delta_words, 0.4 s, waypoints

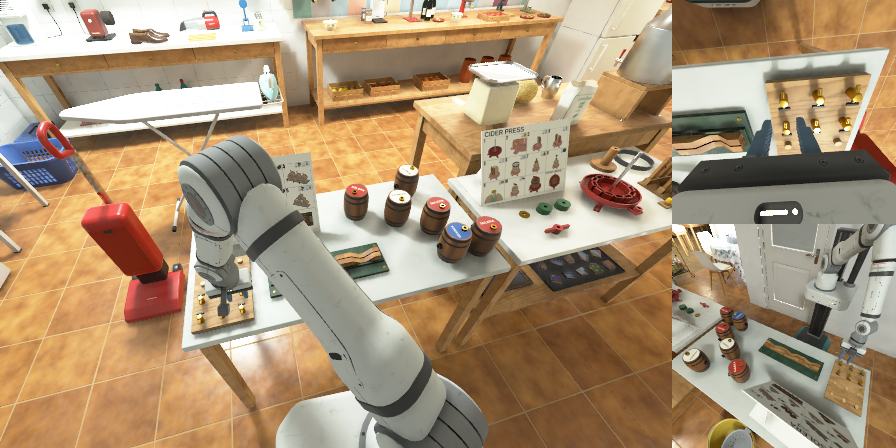R -285 761 460, -5 98 21, -96 1 -26, 34. Base. Head -11 45. Camera 853, 0 71 70, 100 0 0

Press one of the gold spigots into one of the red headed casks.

R right 1 down 40 near 7 tipnear 1 cw 1
